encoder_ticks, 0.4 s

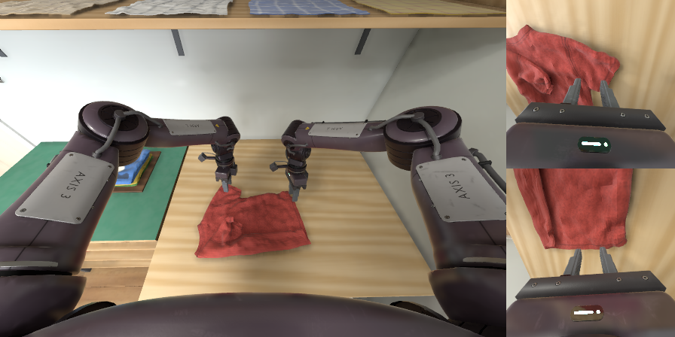R joints 94 17 -127 69 -71 28 43, 500 -167 877, -30 -4 -95, 95 13 -30, 34. L joints 95 7 -130 62 -63 30 46, 547 110 878, -18 2 -98, 97 -17 -18, 37. Torso joints 781. Base. Head 0 50. Camera 135 -1 1487, 64 0 -77, 0 -100 0
3118,2241,608,2831,1244,2368,2533,34,3128,2133,571,2750,1329,2386,2573,37,781,0,0,2048,2048,2616

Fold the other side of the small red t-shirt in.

3121,2270,631,2879,1306,2269,2578,34,3114,2151,592,2745,1350,2320,2468,37,778,0,0,2048,2047,2616
